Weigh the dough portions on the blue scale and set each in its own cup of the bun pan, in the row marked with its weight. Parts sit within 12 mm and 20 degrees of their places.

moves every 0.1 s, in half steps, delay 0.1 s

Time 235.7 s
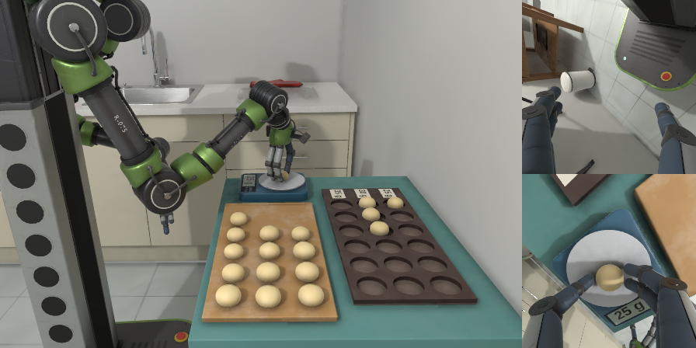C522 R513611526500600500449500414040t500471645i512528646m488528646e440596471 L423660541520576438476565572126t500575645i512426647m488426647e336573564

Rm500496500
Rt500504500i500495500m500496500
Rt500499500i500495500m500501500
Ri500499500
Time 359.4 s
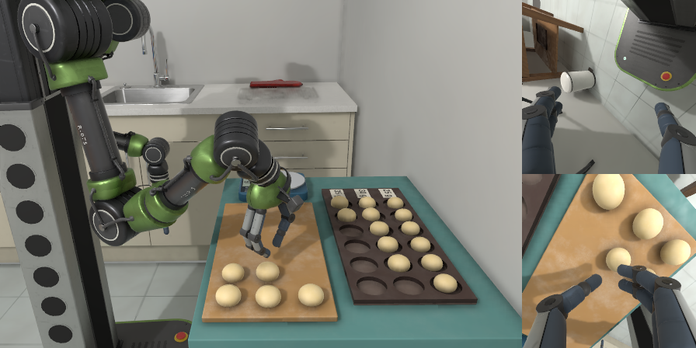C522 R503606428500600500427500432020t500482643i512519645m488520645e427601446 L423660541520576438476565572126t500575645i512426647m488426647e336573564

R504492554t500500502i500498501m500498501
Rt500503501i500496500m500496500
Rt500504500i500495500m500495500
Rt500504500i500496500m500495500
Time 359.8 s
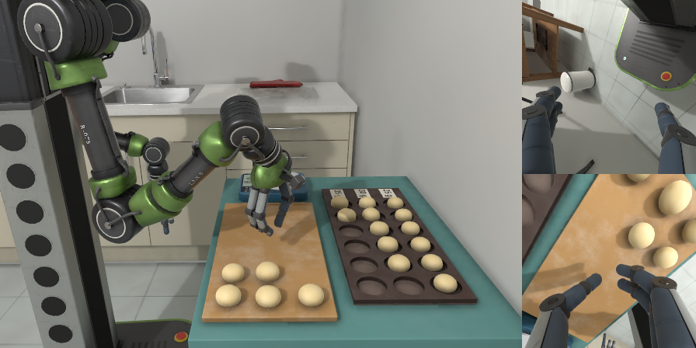C522 R504604440500600499429500430018t500482645i512517646m488518646e426601448 L423660541520576438476565572126t500575645i512426647m488426647e336573564

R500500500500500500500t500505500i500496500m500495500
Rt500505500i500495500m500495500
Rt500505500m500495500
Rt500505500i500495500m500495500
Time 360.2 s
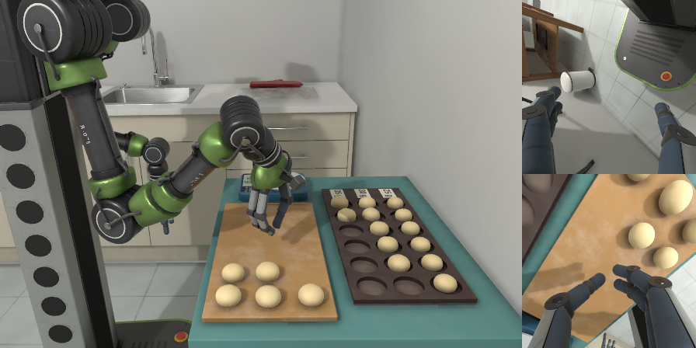C522 R504604440500600500429500430007t500488645i512512646m488512647e426601448 L423660541520576438476565572126t500575645i512426647m488426647e336573564

Rt500505500i500495500m500495500
R497498497t500493500i500505500m500506500
R497500487t500484500i500515500m500515500
R495500473500502500500t500476500i500523500m500524500
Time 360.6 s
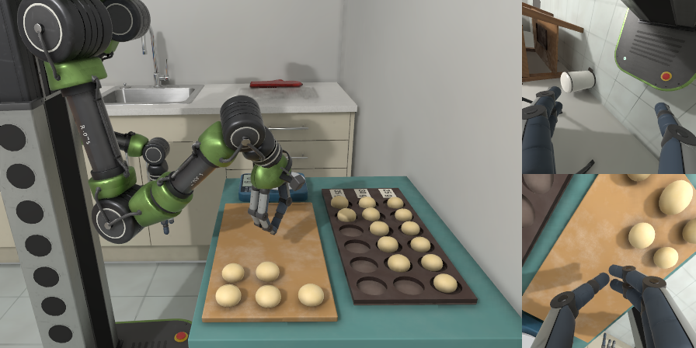C522 R504604439500600500429500430005t500489645i512511646m488511647e426601448 L423660541520576438476565572126t500575645i512426647m488426647e336573564

R493502451500504500500t500475500i500525500m500525500
R490504435500506500500
R490508428500506500500
R491510430500506500500
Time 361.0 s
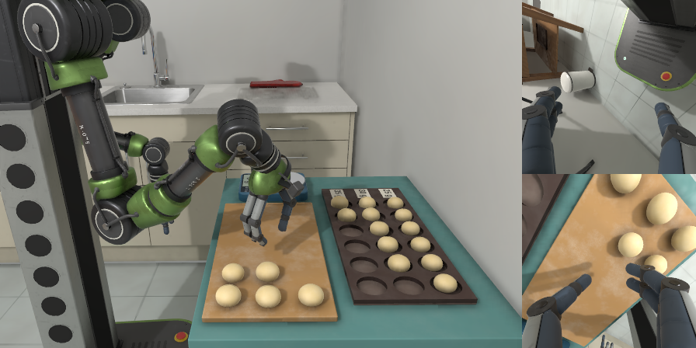C522 R503605430500600500427500432056t500462646i512536647m488536647e427601446 L423660541520576438476565572126t500575645i512426647m488426647e336573564

R494512445
R495514463
R496512480500502500500
R498508491
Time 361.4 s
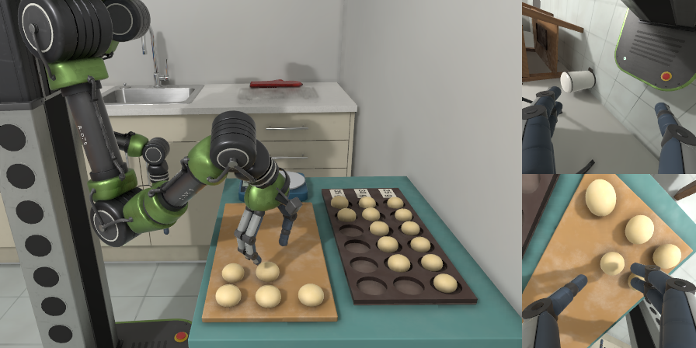C522 R502607421500600500426500433060t500461645i512538646m488538647e427601444 L423660541520576438476565572126t500575645i512426647m488426647e336573564

R499504498
hold
hold
hold
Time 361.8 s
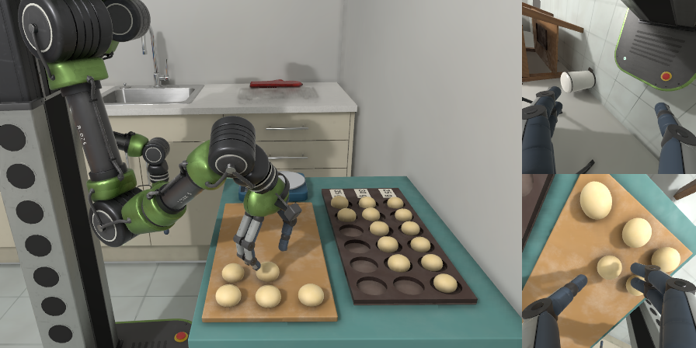C522 R501608420500600500425500434060t500461645i512538646m488538647e427601444 L423660541520576438476565572126t500575645i512426647m488426647e336573564

R500514500t500505500i500495500m500495500
R500530500
R498540501t500505500i500495500m500495500
R498538501t500505500i500495500m500495500
R498528501t500503500i500498500m500498500
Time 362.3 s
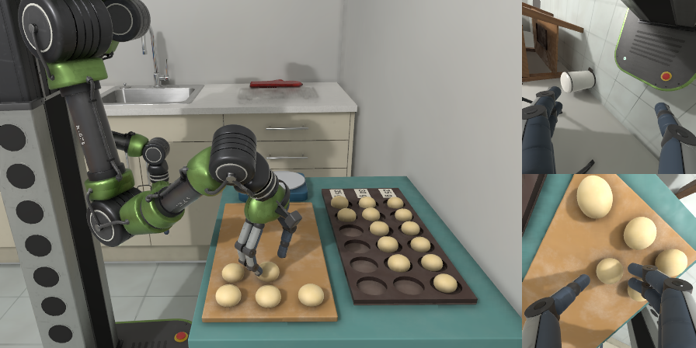C522 R502613420500600500425500434051t500465646i512534647m488534647e424601446 L423660541520576438476565572126t500575645i512426647m488426647e336573564

R498518501t500506499i500495499m500495499
R500510500t500501500i500499500m500499500
Rt500504499i500496499m500496499
Rt500499500i500500501m500500501
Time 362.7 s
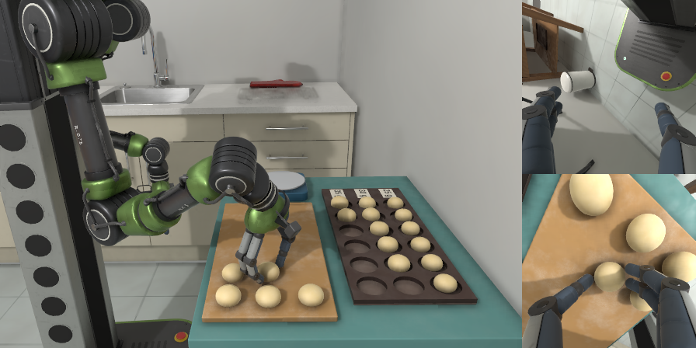C522 R501617420500600500425500434043t500470645i512530646m488530646e423601447 L423660541520576438476565572126t500575645i512426647m488426647e336573564

R498498501
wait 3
Rt500504500i500494499m500494499
hold
Ri500494500m500494500
Rt500500501i500499500m500499500
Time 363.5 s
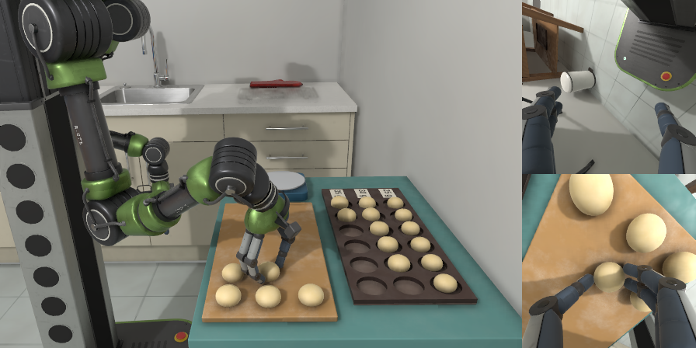C522 R501617420500600500425500434039t500471645i512527646m488527647e422601447 L423660541520576438476565572126t500575645i512426647m488426647e336573564

Rt500504499i500498499m500497499
Rt500507498i500496498m500495498
Rt500509497i500494498m500494498
Rt500508498
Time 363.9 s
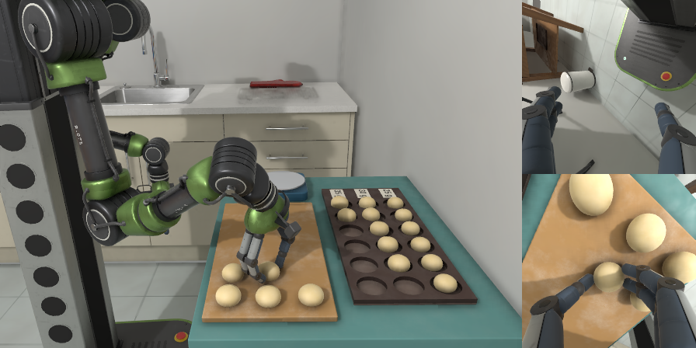C522 R501617420500600500425500434037t500472645i512526646m488526646e422601447 L423660541520576438476565572126t500575645i512426647m488426647e336573564

R498492501t500508498i500494499m500493498
R498480501
R502460514498498501500
R503440534498496501500
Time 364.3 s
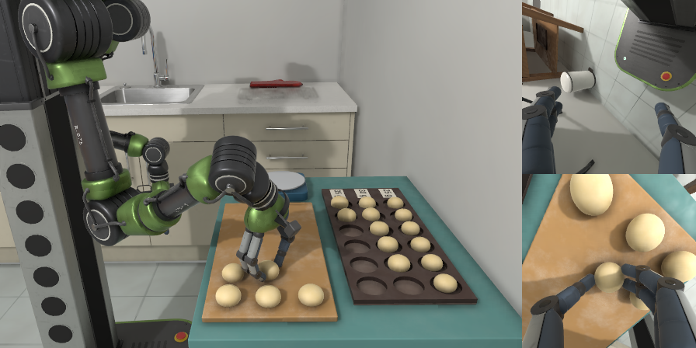C522 R501615420500600500425500434034t500473644i512525646m488525646e424601446 L423660541520576438476565572126t500575645i512426647m488426647e336573564

R507436565500494500500
R508452594500492500500
R511472616500490500500
R513488628500490500500
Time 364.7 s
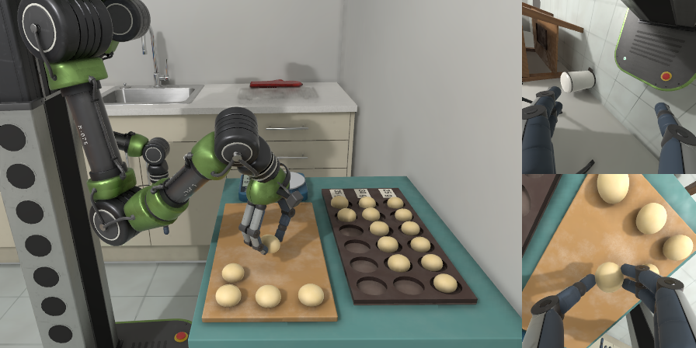C522 R503605433500600499428499431033t500474644i512524646m488524646e426601448 L423660541520576438476565572126t500575645i512426647m488426647e336573564

R512496630502490499500
R511500629502490499500
R513500628502490499500
R513498628502490499500
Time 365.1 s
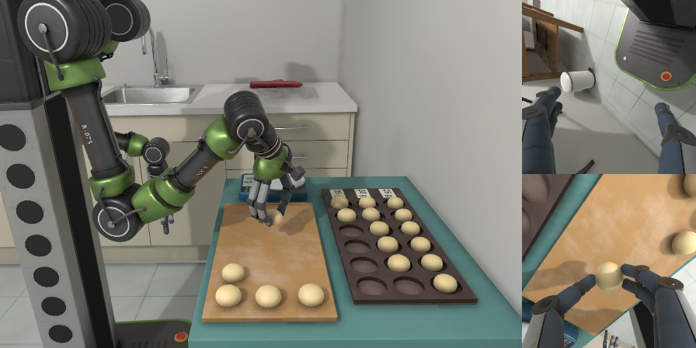C522 R505604457500600499432499426032t500474644i512524646m488524646e426601452 L423660541520576438476565572126t500575645i512426647m488426647e336573564

R514498629503490500500
R513500628503488500500
R513500628502488499500
R513498628502490499500t500506499i500494499m500495499
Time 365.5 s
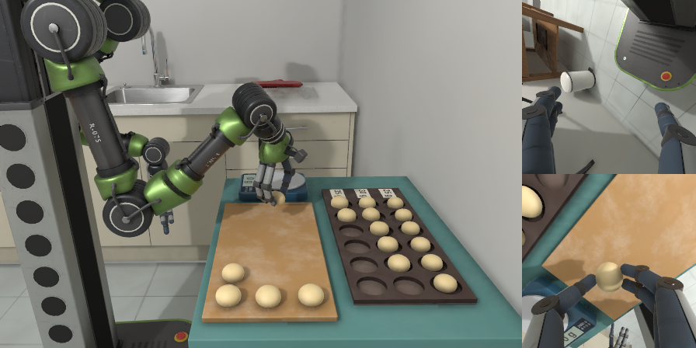C522 R507604477500600499437499422032t500475644i512524646m488524646e429601455 L423660541520576438476565572126t500575645i512426647m488426647e336573564

R511498629500490500500
R513498628500490500500
R513502628502490499500
R511504623503490500500
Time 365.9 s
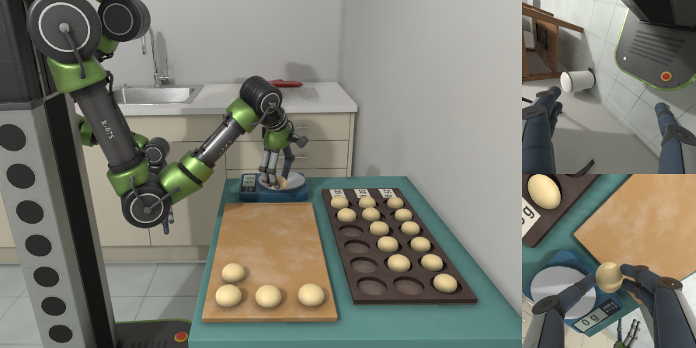C522 R510604504500600499443499418031t500475645i512523646m488523646e436598464 L423660541520576438476565572126t500575645i512426647m488426647e336573564

R510510612503490500500
R509520592502492499500t500507499m500495500
R506526563502494499500
R501526533
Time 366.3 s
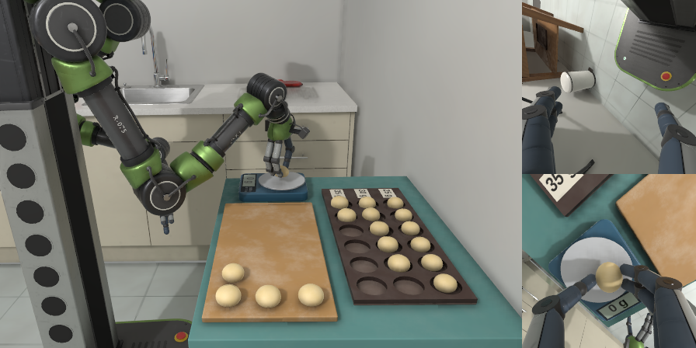C522 R512607524500600499448499415031t500475645i512523646m488523646e440596471 L423660542520576438476565572126t500575645i512426647m488426647e336573564

R500518513t500508498i500493498m500493498
hold
R499504498
hold
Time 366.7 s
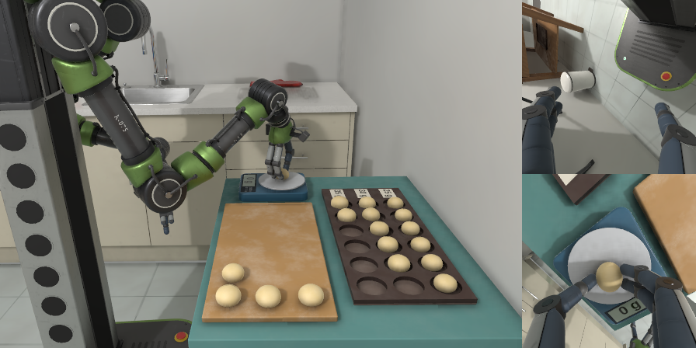C522 R512610527500600500449500414030t500475645i512523646m488523646e440596471 L423660541520576438476565572126t500575645i512426647m488426647e336573564

hold
R499498498
hold
hold
R497498497
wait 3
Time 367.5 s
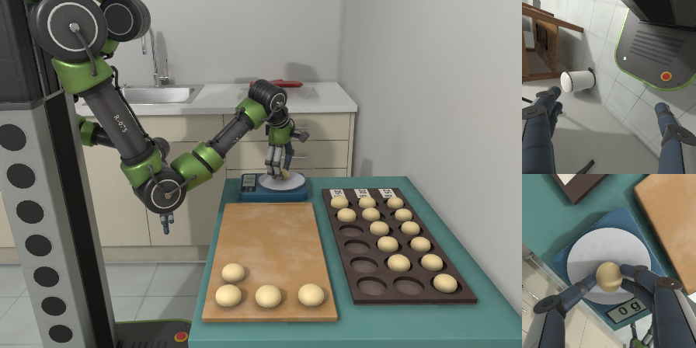C522 R512610526500600500449500414030t500476645i512523646m488523646e440596471 L423660541520576438476565572126t500575645i512426647m488426647e336573564

R499500498t500506498i500495499m500496499
R499502498t500502500i500498500m500499500
Rt500499500i500501500m500501500
Rt500498500i500502500m500502500
Rt500497500i500503500m500503500
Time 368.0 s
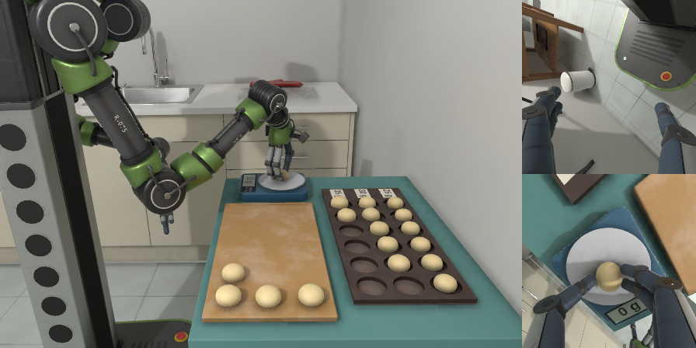C522 R512611526500600500449500414033t500474645i512524646m488524646e439596471 L423660541520576438476565572126t500575645i512426647m488426647e336573564

R499498498t500496500i500504500m500504500
Rt500495500i500505500m500506500
hold
Ri500503500
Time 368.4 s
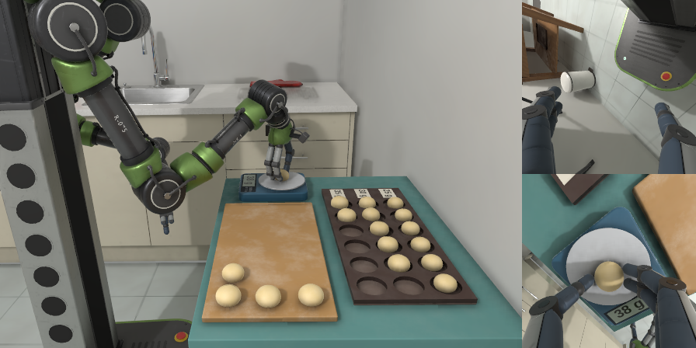C522 R512610526500600500449500414043t500469645i512529646m488529647e439596471 L423660541520576438476565572126t500575645i512426647m488426647e336573564

Ri500502500
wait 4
R499498498
hold
hold
Rt500504500i500495500m500495500
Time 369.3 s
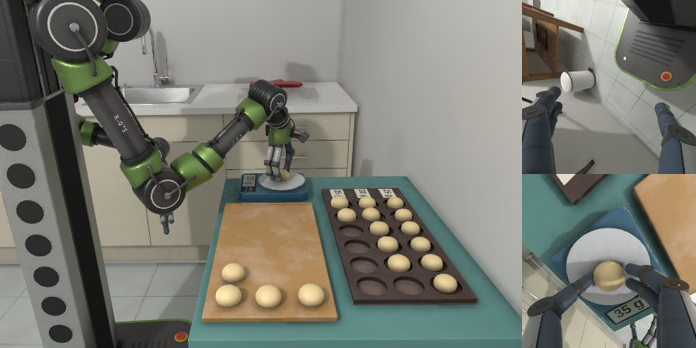C522 R512610526500600500449500414045t500468645i512531646m488531647e439596471 L423660541520576438476565572126t500575645i512426647m488426647e336573564

hold
Rt500504500m500495500
Rt500504500i500495500m500495500
Rt500501500i500499500m500499500
Rt500503499i500498499m500497499
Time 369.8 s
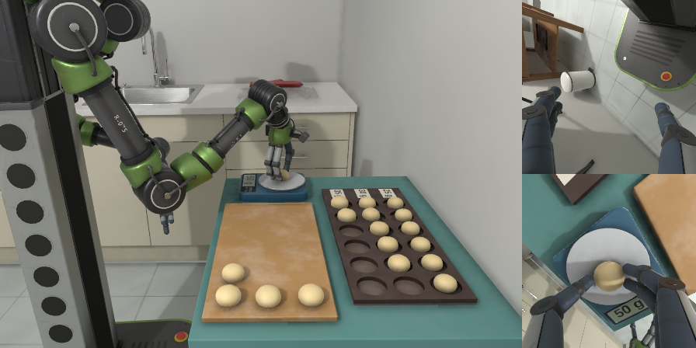C522 R512610526500600500449500414038t500471645i512527647m488527647e440596471 L423660541520576438476565572126t500575645i512426647m488426647e336573564

Rt500507498i500495498m500495498
Rt500509497i500494498m500494498
R500492497t500508498
R504482492i500494499m500494499
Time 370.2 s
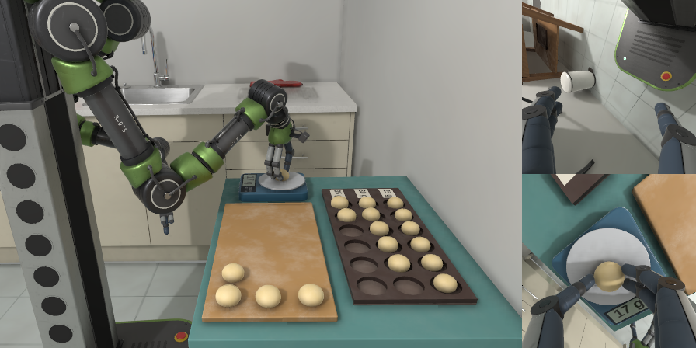C522 R512610526500600500449500414035t500473645i512525646m488525646e440596471 L423660541520576438476565572126t500575645i512426647m488426647e336573564

R515472472
R532472445
R549476418t500507499m500494499
R559486399
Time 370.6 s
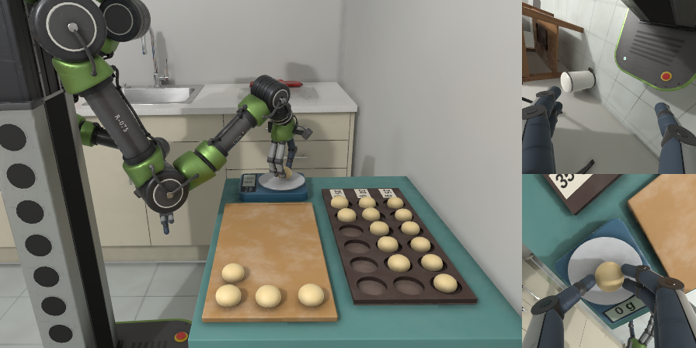C522 R516606520500600500449500414033t500474644i512525646m488525646e443595469 L423660542520576438476565572126t500575645i512426647m488426647e336573564

R563494388
R566498385t500507498i500494499m500493498
R566498385
R566498385
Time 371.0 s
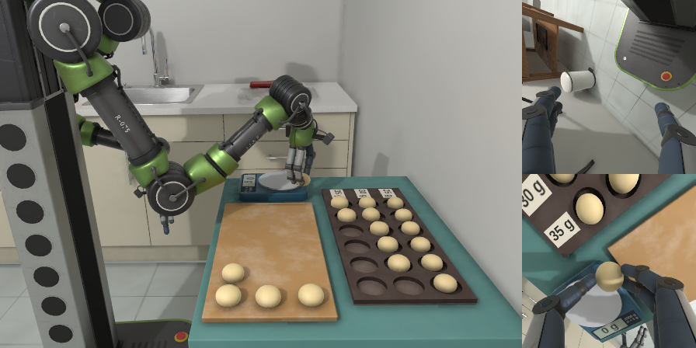C522 R526605503500600500449500414032t500475645i512524646m488524646e448594465 L423660541520576438476565572126t500575645i512426647m488426647e336573564

R566498385
R566498385499498498500
R563506388
R559520393
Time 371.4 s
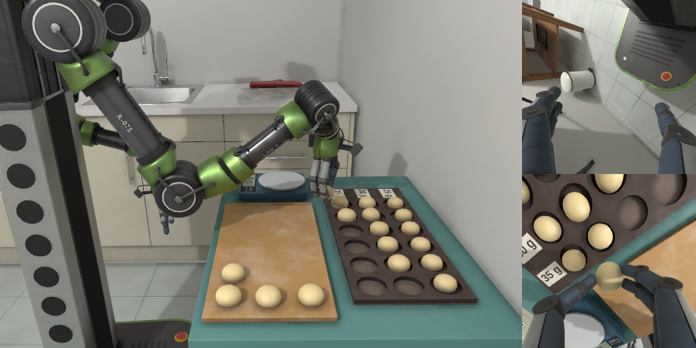C522 R541605479500600500449500414031t500475644i512524646m488524646e457590456 L423660541520576438476565572126t500575645i512426647m488426647e336573564

R549538412500500500500
R534554438
R517556467
R506544485
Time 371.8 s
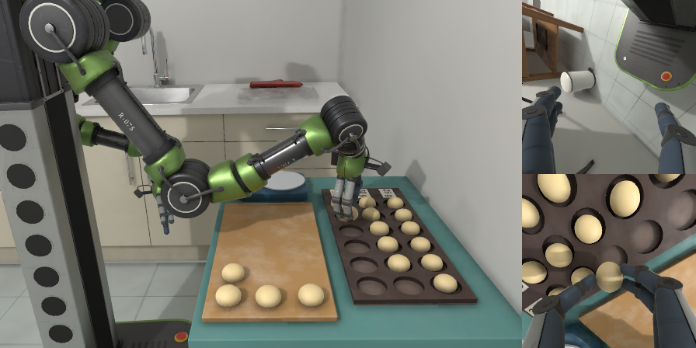C522 R549613464500600500449500414031t500475644i512523646m488523646e460589451 L423660541520576438476565572126t500575645i512426647m488426647e336573564

R499526496
hold
Rt500506499i500495499
R498500501i500495499
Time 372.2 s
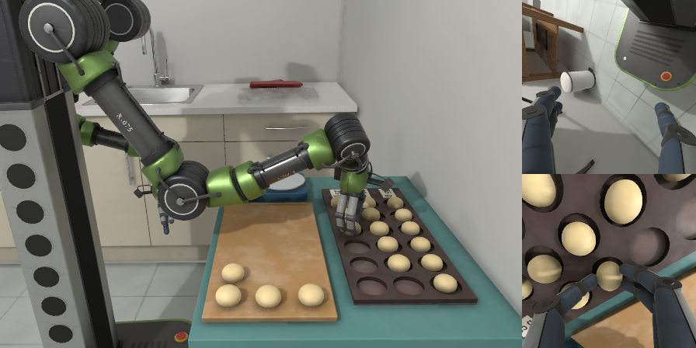C522 R550618463500600500449500414028t500477644i512522646m488522646e459589451 L423660541520576438476565572126t500575645i512426647m488426647e336573564

Rm500495499
Rt500506499i500494499
hold
Rm500495499
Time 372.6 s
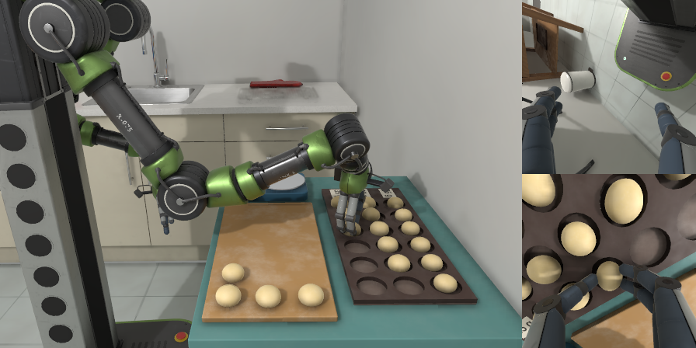C522 R550618463500600500449500414028t500477644i512522646m488522646e459589451 L423660541520576438476565572126t500575645i512426647m488426647e336573564

R498496501
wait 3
Rt500505499i500495499
R497496500t500502500i500498500m500499500
R497494500t500499500i500501500m500501500
R497490500t500498500i500502500m500502500
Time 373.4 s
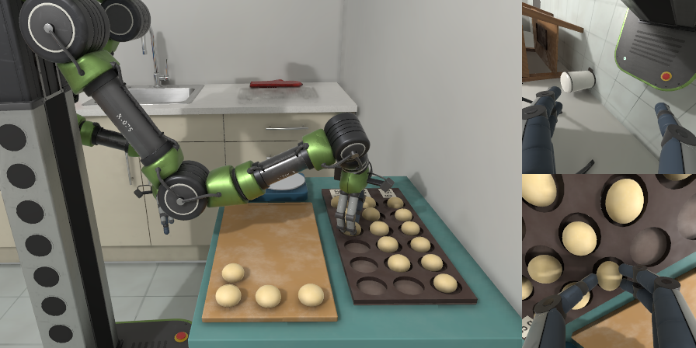C522 R550617463500600500449500414029t500476645i512522647m488522646e459589451 L423660541520576438476565572126t500575645i512426647m488426647e336573564

R496478498t500497500i500504500m500504500
R492464496t500494500i500507500m500507500
R474448485500504500500t500488500i500513500m500513500
R453440472500510500500i500512500
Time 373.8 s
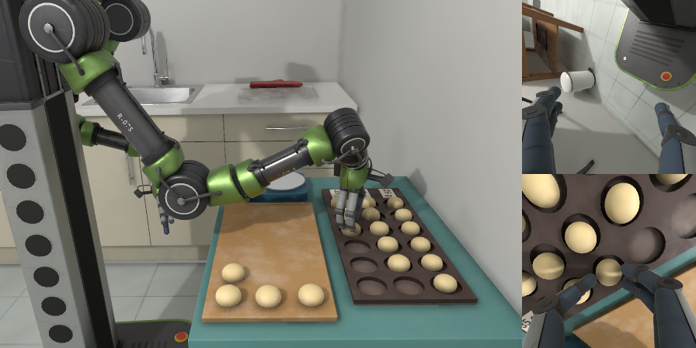C522 R549614463500600500449500414035t500473645i512526647m488525646e460589451 L423660541520576438476565572126t500575645i512426647m488426647e336573564

R426450452500516500500t500492501m500508501
R409468441500518500500i500504500
R398486434500520500500t500498500m500502500
R396496431498522501500m500501500
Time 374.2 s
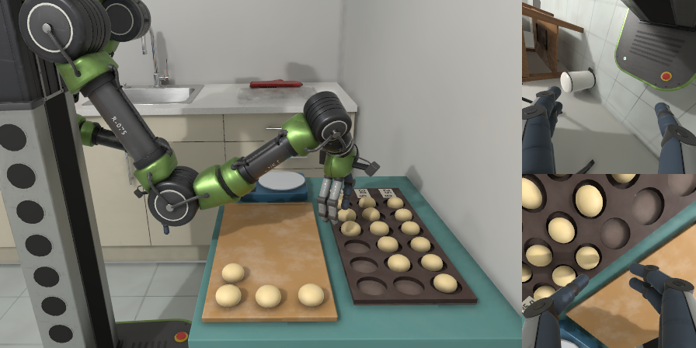C522 R536605454501600500441501419057t500462646i512537647m488537647e450594448 L423660541520576438476565572126t500575645i512426647m488426647e336573564

R393500431500522503500
R393500431500522503500
R393500431500522503500
R394500429498522501500
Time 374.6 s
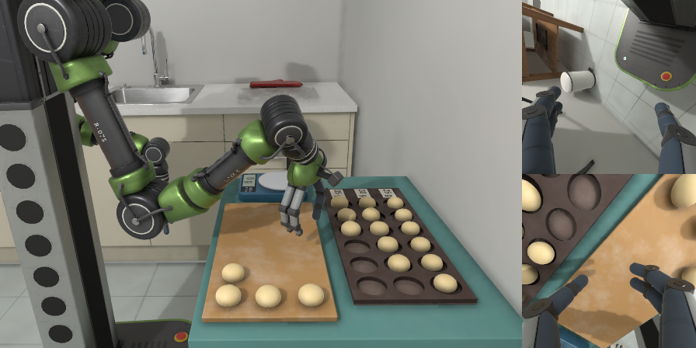C522 R517605441500600500430500428058t500462645i512537647m488537647e434599447 L423660541520576438476565572126t500575645i512426647m488426647e336573564

R394500429500522500500
R394500432500522500500
R399502435498520501500
R410506442498518501500
